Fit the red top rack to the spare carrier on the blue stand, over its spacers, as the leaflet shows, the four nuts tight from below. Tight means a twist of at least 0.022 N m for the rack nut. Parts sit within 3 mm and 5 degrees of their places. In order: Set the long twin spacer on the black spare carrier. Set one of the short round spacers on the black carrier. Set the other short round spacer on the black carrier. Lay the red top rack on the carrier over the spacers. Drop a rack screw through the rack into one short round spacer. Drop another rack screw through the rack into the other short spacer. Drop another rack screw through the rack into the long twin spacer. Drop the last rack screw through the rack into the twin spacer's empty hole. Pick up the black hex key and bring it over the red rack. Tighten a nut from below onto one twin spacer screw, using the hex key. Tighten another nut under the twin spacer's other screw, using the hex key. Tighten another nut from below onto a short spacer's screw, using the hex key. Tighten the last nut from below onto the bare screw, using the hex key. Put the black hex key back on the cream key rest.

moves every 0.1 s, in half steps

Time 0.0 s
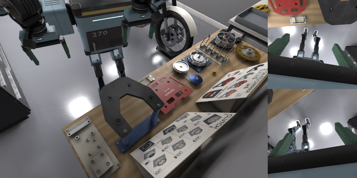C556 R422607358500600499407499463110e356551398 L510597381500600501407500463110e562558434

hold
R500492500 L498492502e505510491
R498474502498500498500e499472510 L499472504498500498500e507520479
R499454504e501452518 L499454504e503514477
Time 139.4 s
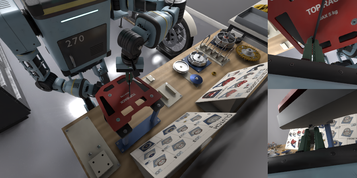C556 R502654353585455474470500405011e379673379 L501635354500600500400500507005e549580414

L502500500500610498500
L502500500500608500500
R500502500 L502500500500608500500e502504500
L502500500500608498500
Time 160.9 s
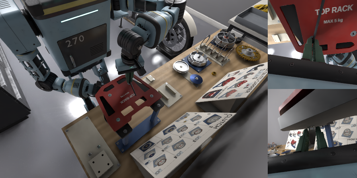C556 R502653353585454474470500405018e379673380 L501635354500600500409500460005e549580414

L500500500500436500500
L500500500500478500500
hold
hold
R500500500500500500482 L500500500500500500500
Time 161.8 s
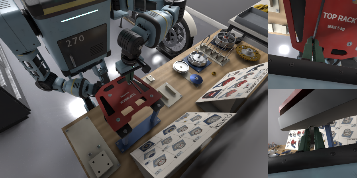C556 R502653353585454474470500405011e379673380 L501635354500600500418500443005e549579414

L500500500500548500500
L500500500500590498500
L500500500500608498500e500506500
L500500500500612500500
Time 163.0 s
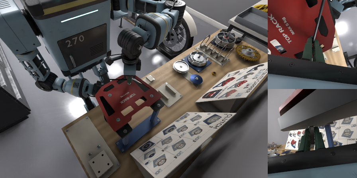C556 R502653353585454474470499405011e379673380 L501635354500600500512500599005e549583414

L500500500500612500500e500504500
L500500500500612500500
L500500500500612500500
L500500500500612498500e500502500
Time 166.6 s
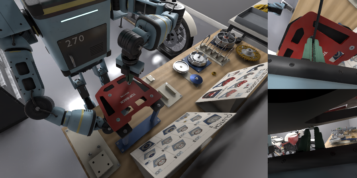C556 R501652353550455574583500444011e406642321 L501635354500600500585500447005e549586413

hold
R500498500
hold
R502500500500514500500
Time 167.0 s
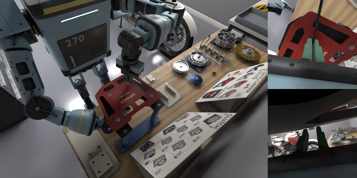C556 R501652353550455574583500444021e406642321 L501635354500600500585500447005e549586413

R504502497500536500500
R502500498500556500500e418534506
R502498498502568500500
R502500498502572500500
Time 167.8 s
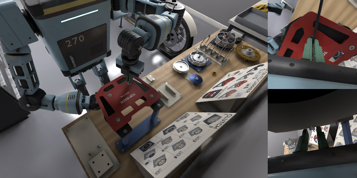C556 R502652353589454508508500400021e377665347 L501635354500600500585500447005e549586413

R499500496500542502500
R499502496500526500500
R500502498502512500500
R500500500502504500479
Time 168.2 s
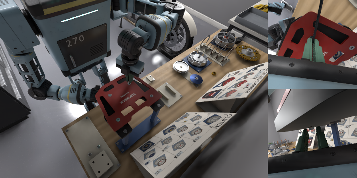C556 R502652353589455489487499401021e377671364 L501635354500600500585500447005e549586413

hold
hold
hold
R500500502500490500500
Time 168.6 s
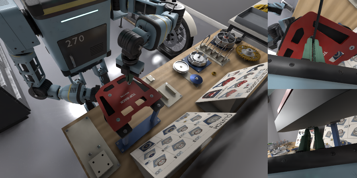C556 R502652353589455488487500401011e377671365 L501635354500600500585500447005e549586413

R500500502500474500500
R501500504500462498500
R501500504500458498500
R501500504500458500500
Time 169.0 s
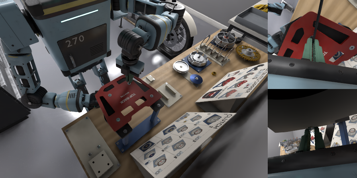C556 R502652353588454510511500401012e378664345 L501635354500600501585500447005e549586413

R501500504498458502500
R501500504498458502500
R500500502500458500500
R500500502500460500500
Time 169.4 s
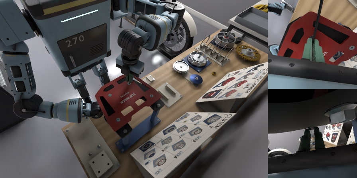C556 R502652353581454537542500409012e384654328 L501635354500600500585500447005e549586413

R500500502498466500500
R500500502500478500500
R500500500500490502500
hold
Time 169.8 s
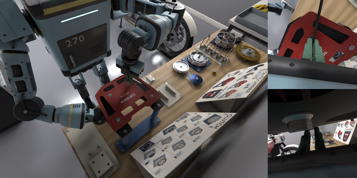C556 R501652353573455551557500418012e390648323 L501635354500600500585500447005e549586413

R500500500500500500500
hold
hold
R500500500500500500514 L500498500500480500500
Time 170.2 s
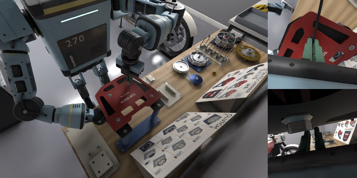C556 R501652353573455551557500418012e390648323 L501635354500600500585500447005e549586413

R498504498 L500496500500462500500
R485518492495502505500 L500492500500470500500
R469532482485506510500 L500486500500484500500
R446530461473518512500 L500484500500488500500
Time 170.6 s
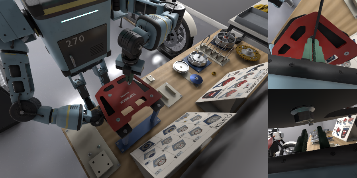C556 R498656351576461551555498416026e386647322 L501634354500600500594500466005e549586413

R427522442461528512500 L498492500500482500500e500486500
R419518431457532512500e385454476 L498500500500452500500
R419516429455532512500 L500498500500420500500
R421514429455532511500 L502496500500406500500
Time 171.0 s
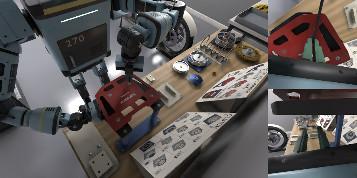C556 R481660336590483541536474410026e362638317 L501632354500600500600500502005e549583413

R423516430453530509500 L502498500500402500500
R435518430440520503500 L500498500500400500500
R448520433426510494500 L500496500500398502500e500488502
R463524437413496488500 L500492500500396502500
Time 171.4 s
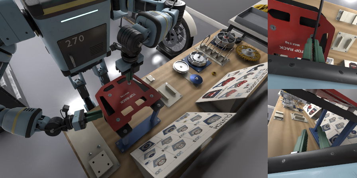C556 R466664321596501529523436427026e346630318 L501632354500600500571500571005e549582414

R473528441403486486500 L502486500500394500500
R479530440396478483500 L511488494502390500500e498484502
R482532442396470479500 L522494487502388502500e500486502
R484532442397464472500 L526496482500386502500e500490502
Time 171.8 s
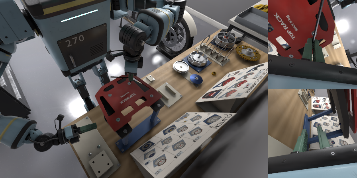C556 R460670308591515539517402497026e348628316 L503629353500600500495500600005e549579414

R484532442399460470500 L528498482500388500500e500494502
R483528440400458466500 L528494482500388500500e498490502
R482532442404456463500 L526498482500388500500e498490500
R482532442407452461500 L526498482500386500500e498490500
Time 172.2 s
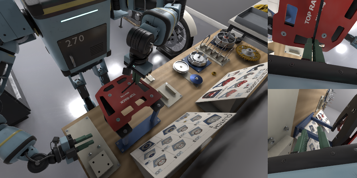C556 R456677295581528551483428567026e359631313 L509629349500600501421500561005e549577414

R481528440411448458500 L526496482498388500500e498492500
R484526444419448459500 L524496482498398500500e498492498
R487526449428450460500e588508491 L522498485500406500500e498494498
R489520465449462471500e572506496 L520498487500404502500e497494496
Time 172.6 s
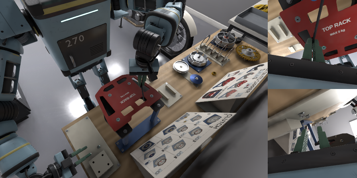C556 R452683282570540560439488578026e376632310 L515628345500600500401500486005e548576414

R496508484476482487500e536500499 L524496484500396502500e496490499
R499500496 L526496482500390500500
L524496482498388500500
L526498482498386500500
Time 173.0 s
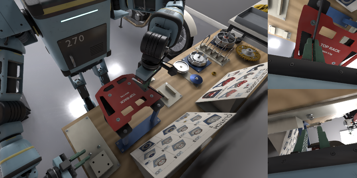C556 R451684281567542561433500574026e381633310 L520627341500600500443500418005e547574413

L528496482500386500500e493488495
L526496482500388500500e491484493
L526496482500388500500e491486493
L520498487500414500500
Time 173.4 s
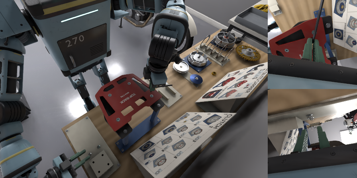C556 R451684281567542561433500574026e381633310 L526627337500600500526500403005e545572411

L509500495498458500500
hold
L500498500500500500500
hold
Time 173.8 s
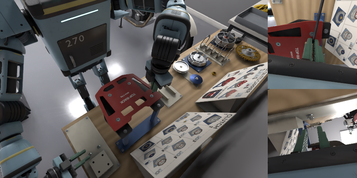C556 R451684281567542561433500574026e381633310 L527627337500600500543500410005e545571411

hold
hold
R507518505 L500520502500464500500
R512534510 L498540502500432500500
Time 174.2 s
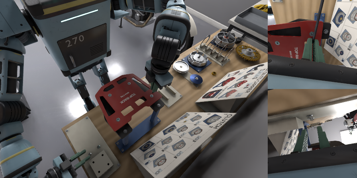C556 R452685281567542561433500574026e382633311 L527628337500600500553500415005e545572411

R509536509 L500536500500450502500
R505526503500502498500 L502518500
R502514502 L500510500
R500506502500500500474 L498510500
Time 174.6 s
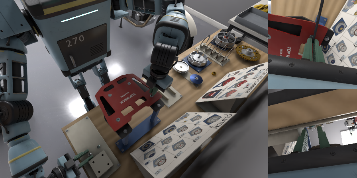C556 R453691282568542560433500575026e387635312 L527634337500600500570500429005e546575411

L500506500
hold
hold
R500494498
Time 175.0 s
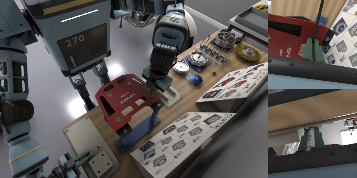C556 R453692282568542561433500574011e387635312 L527634337500600500570500429005e546575411

R500470498
R500450500
R498462500
R498486500
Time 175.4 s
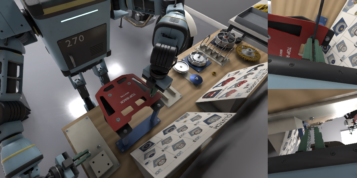C556 R453684282567542560433500574011e379633311 L527634337500600500570500429005e546575411

hold
hold
hold
hold
R502500498
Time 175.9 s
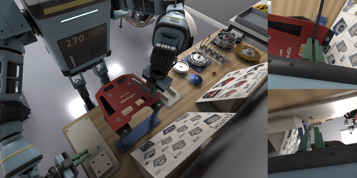C556 R453684282568542561433500574011e379633311 L527634337500600500570500429005e546575411

hold
hold
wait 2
Re499488492
hold
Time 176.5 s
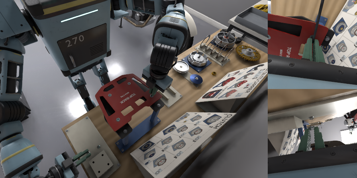C556 R453684282567542561433500574011e380632310 L527634337500600500570500429005e546575411

Re499482490
hold
Re499482490
hold
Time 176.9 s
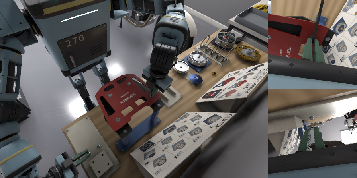C556 R453684282568542561433500574011e379629308 L527634337500600500570500429005e546575411

R505496503507508505500e487484492
R513490518531530516500
R518480528550552525500
R520478538565562529500 L502502500500510498500
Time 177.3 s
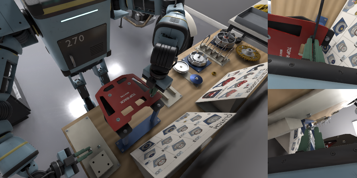C556 R456682285575538553452477585011e369627308 L527634337499600500570500429005e546575411

R522472539575566528500e417484512 L502502500500518498500
R524472539582564525500e429484512 L502502500500498500500
R524472539586564520500e440492517 L502502500500470502500
R524474541589560514500e449500522 L500502502500488500500
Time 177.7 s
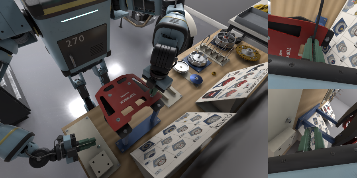C556 R461677294591527531500424565011e354624311 L527635337499600500573501431005e546575411

R522470537590558505500e457508524 L500498502500524498500
R520476538591554501500 L498502502500510500500
R520474538592552495500 L498502500500476500500
R519472536587546489500 L498498498500486500500
